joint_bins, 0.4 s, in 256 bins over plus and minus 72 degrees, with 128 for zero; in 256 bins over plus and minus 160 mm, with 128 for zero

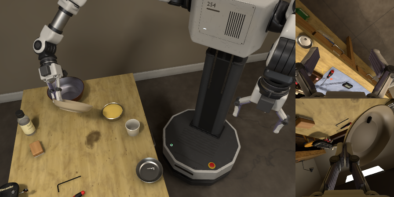R joints 114 37 64 55 -55 -100, 704 -430 163, 52 65 -56, -58 75 33, 2. L joints 149 0 95 0 -54 0, 564 247 318, 0 0 -100, 0 100 0, 96. Torso joints 777. Camera 1070 217 850, -58 -37 -73, -53 85 -1

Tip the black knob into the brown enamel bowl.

117 141 104 127 110 129 0 128 128 128 128 128 128 255 128
